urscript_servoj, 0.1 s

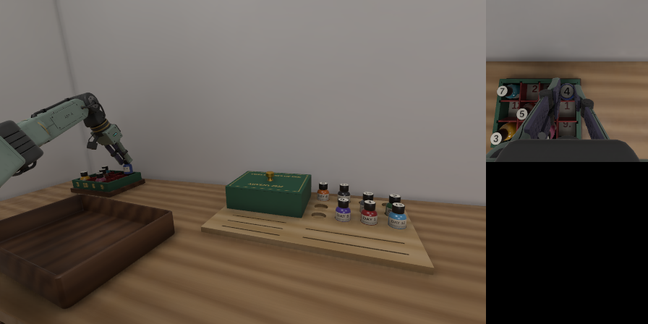R joints -59 92 64 38 -82 -80 24, 862 467 118, 50 0 -87, -1 -100 0, 22. Torso joints 613. Base. Camera 184 -338 293, 90 38 -23, 38 -92 -6
servoj([-1.0376, 1.5987, 1.1113, 0.6605, -1.4257, -1.3880, 0.4208])
rq_move(207)
set_torso([0.613])
set_base([0.000, 0.000, 0.0000])

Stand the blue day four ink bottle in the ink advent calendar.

servoj([-1.0576, 1.5484, 1.1131, 0.7069, -1.4040, -1.3593, 0.4097])
rq_move(228)
set_base([0.000, 0.000, -0.0001])
